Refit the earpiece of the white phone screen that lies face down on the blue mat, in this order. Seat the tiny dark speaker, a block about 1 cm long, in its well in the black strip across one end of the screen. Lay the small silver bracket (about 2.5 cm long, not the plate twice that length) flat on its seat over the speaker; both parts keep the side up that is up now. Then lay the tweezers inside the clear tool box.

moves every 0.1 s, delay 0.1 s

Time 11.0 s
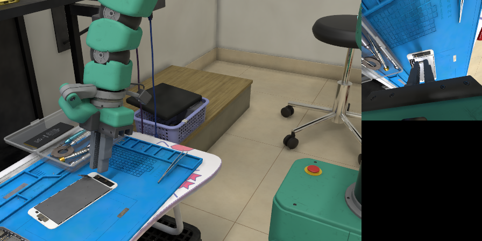C527 R460609407484597480579500439011e503494423

hold
hold
hold
hold
hold
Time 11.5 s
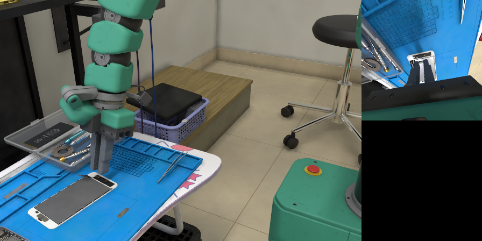C527 R460609407484597480579500439011e503494423

hold
R500506500500501500500
R500512501
R501509501
hold
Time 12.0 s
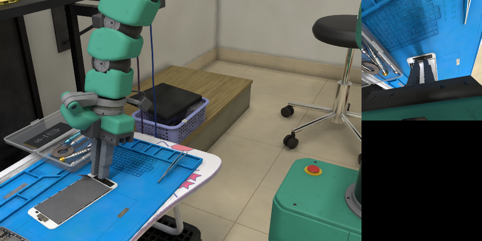C527 R460613408484597480578500438011e503497422

hold
hold
R500499500
R500500500
hold
R501500500
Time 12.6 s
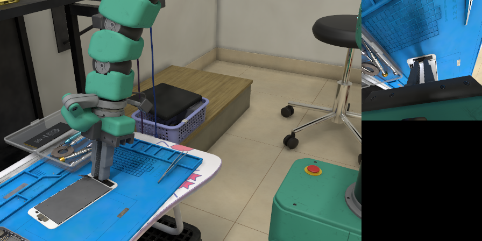C527 R460613408484597480578500438011e503498422

R501500500
R500501500
hold
R500500500
R501500500
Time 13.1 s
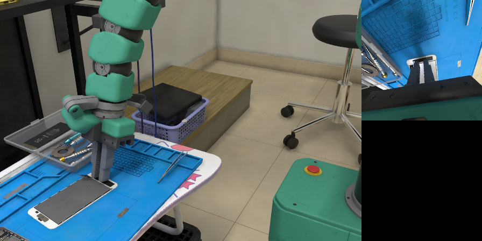C527 R460614408484597480578500438011e503498422

R501501500
hold
R500500500
R500499500
hold
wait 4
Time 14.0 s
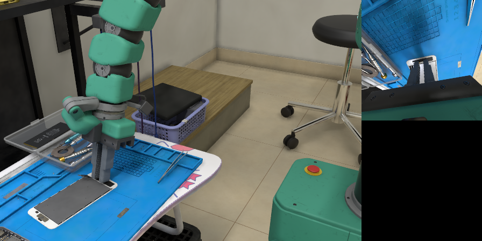C527 R460614408484597480578500438011e503499422

R500497500499500499500
R500496500
hold
R500498499
hold
hold
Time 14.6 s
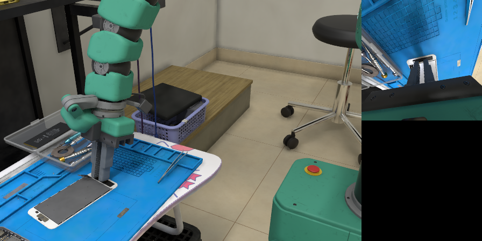C527 R459613407485597479578499438011e503498422

hold
R501500500
R501501499
R500501499
R500501500500500501500
hold
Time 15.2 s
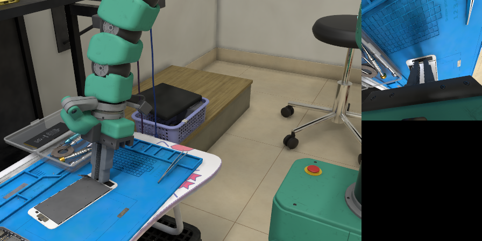C527 R459614407484596479578500438011e503499422

R500499500
hold
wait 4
R501497501501500500500
R501496502
R501497501
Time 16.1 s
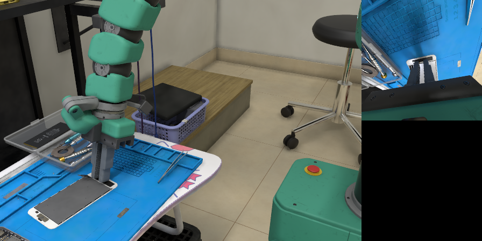C527 R460613408484597480578500438011e503498422

hold
hold
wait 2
R499500500
hold
R500500500
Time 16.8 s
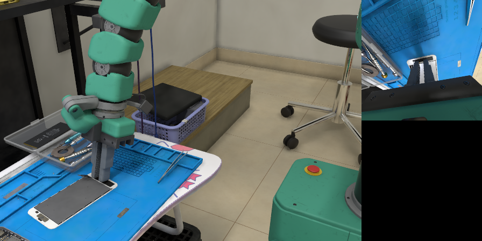C527 R459614408484597480578500438011e503499422

R500500499
R500501500
hold
R500499500
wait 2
R501499500
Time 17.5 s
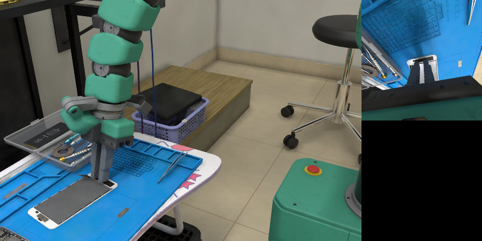C527 R459614408484597480578500438011e503499422

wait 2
R500499500500501500505
hold
R500499500500500500500
hold
R500498500
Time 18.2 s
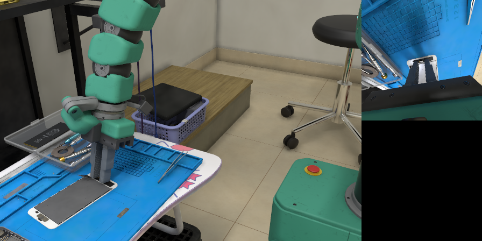C527 R459614408484597480578500438016e503499422

R500497500
R501494500
R501490500
R500486500
R499485500
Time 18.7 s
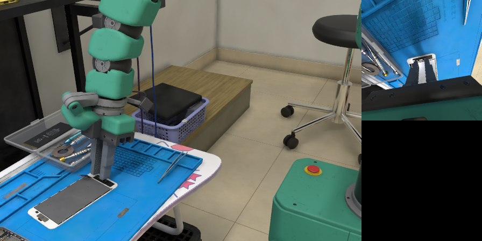C527 R460610408484597480578500438016e503496423

R499487500
R499492500
hold
R500498500
hold
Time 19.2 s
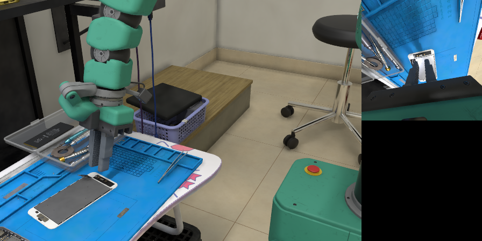C527 R459607408484597480578500438016e503492424

hold
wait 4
R500494500499507500528
R500490498498515501500
R503487492498522502500
R508488486497526502500
